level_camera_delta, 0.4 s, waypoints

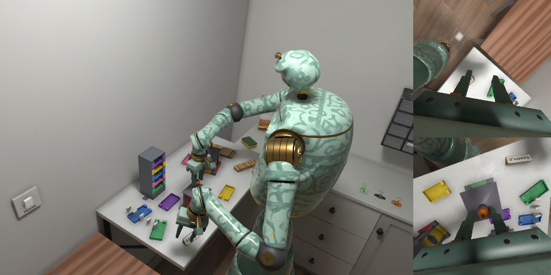R 22 912 1062, 0 100 -1, -60 -1 -80, 38. L -16 961 791, -26 96 -1, -96 -26 7, 45. Base. Camera 1082, 4 54 84, 100 -7 0

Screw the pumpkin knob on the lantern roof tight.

R500500500500498500500 L500500500 B500500500
